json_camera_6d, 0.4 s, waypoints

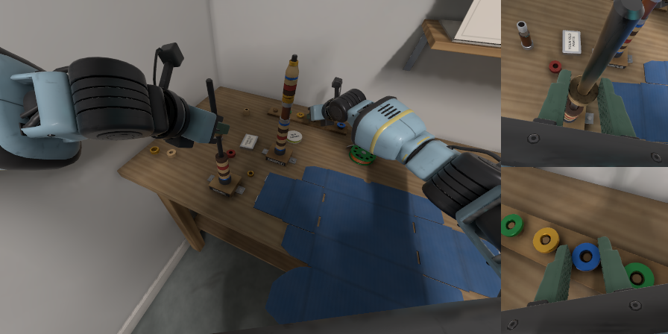R 243 -195 735, -11 -13 98, 99 -13 9, 29. L -72 -86 405, 37 -8 93, 88 36 -32, 29. Base. Head -6 49. Camera 1258, 0 -66 -75
{"right": {"position": [0.243, -0.195, 0.735], "rotation": [-0.112, -0.983, -0.145, 0.987, -0.126, 0.094], "gripper": 0.029}, "left": {"position": [-0.072, -0.086, 0.405], "rotation": [0.312, -0.928, -0.205, 0.875, 0.364, -0.318], "gripper": 0.029}, "base": [0.000, 0.000, 0.000], "head": [-0.101, 0.851]}

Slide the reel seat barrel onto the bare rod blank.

{"right": {"position": [0.243, -0.195, 0.735], "rotation": [-0.111, -0.983, -0.145, 0.988, -0.125, 0.094], "gripper": 0.025}, "left": {"position": [-0.071, -0.039, 0.458], "rotation": [0.312, -0.928, -0.206, 0.876, 0.365, -0.317], "gripper": 0.043}, "base": [0.000, 0.000, 0.000], "head": [-0.101, 0.849]}
